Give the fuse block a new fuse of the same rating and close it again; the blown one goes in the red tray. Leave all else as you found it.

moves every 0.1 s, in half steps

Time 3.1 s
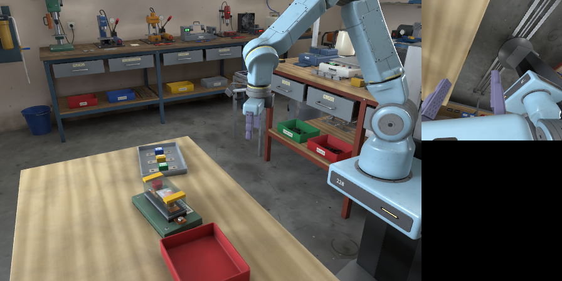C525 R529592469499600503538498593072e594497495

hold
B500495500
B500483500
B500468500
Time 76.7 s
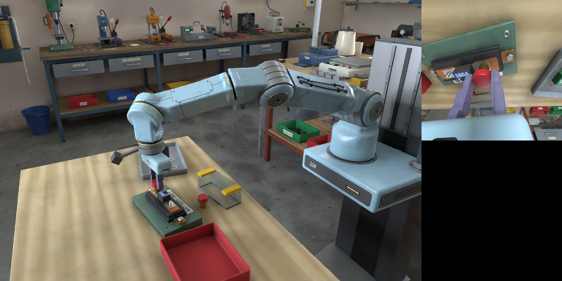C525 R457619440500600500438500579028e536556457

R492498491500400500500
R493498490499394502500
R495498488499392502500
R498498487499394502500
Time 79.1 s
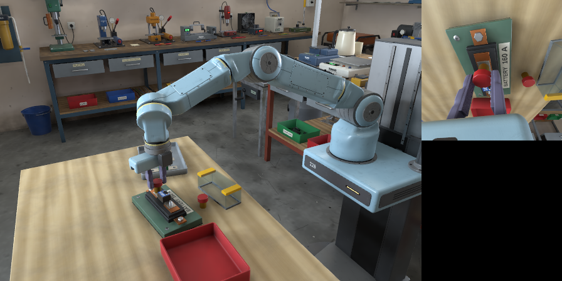C525 R461619440501600501571499570028e531547477

R493490504498448501500
hold
hold
hold
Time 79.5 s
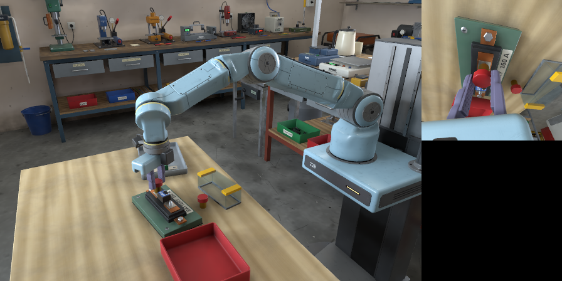C525 R460619440501600501553499585028e530548478

R498490499499502502512
hold
hold
hold
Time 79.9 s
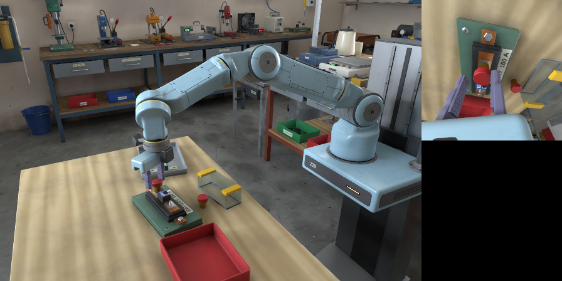C525 R460618441500600501553499585040e530547478

R502502499498516499500
R509506498498548499500
R516510496500576500500
R513506491500592500500
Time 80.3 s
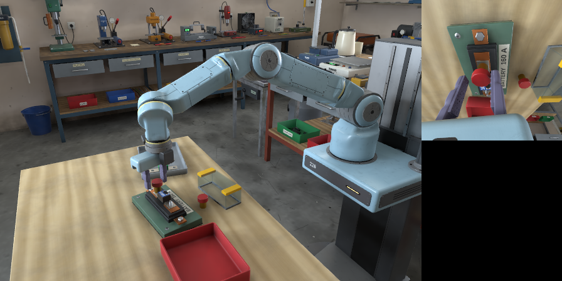C525 R462619440500600500577500564040e531545478

R508502488501598498500
R505500485501602498500
R503500482500604500500
R499500483500606500500
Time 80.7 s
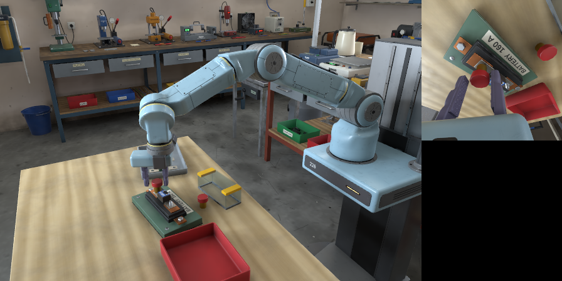C525 R463619437500600500600500492040e534544472

R494500484501606498500
R490502485501608498500
R489500486502610499500
R486502490502608499500
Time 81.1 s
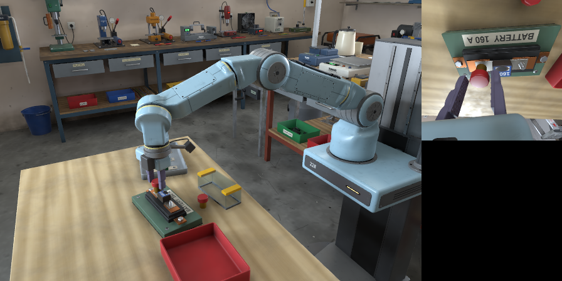C525 R461619434500600500562500422040e534549466

R484500491500610500500
R482500497500608500500
R481500501500610500500
R482502503501610498500
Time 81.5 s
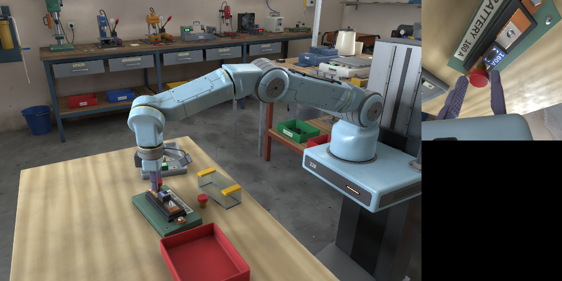C525 R458619433500600500484500401040e533555462

R483500508501610498500
R484500512500610500500
R487502515500610500500
R491500516500608500500
